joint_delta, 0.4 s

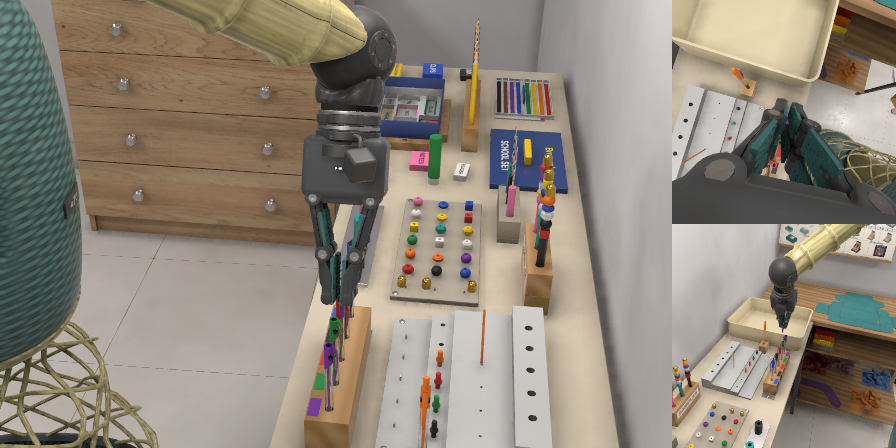R joints 162 30 20 122 -59 -76 142, 577 -327 212, -4 -41 -91, -99 12 -1, 5. Torso joints 463. Camera 598 -1085 744, -3 85 -52, 100 3 0

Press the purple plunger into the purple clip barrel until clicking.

R510516478522479507504495
